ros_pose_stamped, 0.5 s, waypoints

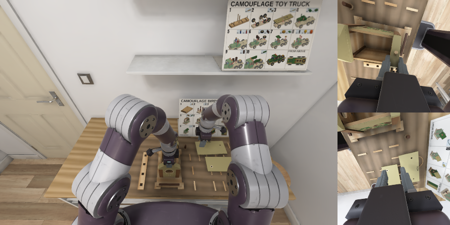R 465 -181 215, 0 1 -100, 100 0 0, 36. L 343 4 199, -1 -2 -100, -100 -1 1, 21. Base. Camera 25 1 863, 73 1 -69, 2 -100 0
right_pose: {position: {x: 0.4652, y: -0.1807, z: 0.2145}, orientation: {x: -0.708, y: -0.706, z: -0.001, w: 0.003}}
right_gripper: {position: 0.0362}
left_pose: {position: {x: 0.3434, y: 0.0042, z: 0.1989}, orientation: {x: 0.710, y: -0.704, z: 0.003, w: 0.008}}
left_gripper: {position: 0.0214}
base: {forward: 0.0000, left: 0.0000, turn_left: 0.000}

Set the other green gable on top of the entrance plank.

right_pose: {position: {x: 0.4751, y: -0.1755, z: 0.1895}, orientation: {x: -0.867, y: -0.494, z: -0.041, w: 0.047}}
left_pose: {position: {x: 0.3434, y: 0.0042, z: 0.1909}, orientation: {x: 0.710, y: -0.704, z: 0.003, w: 0.008}}
left_gripper: {position: 0.0003}
base: {forward: 0.0006, left: 0.0010, turn_left: 0.001}
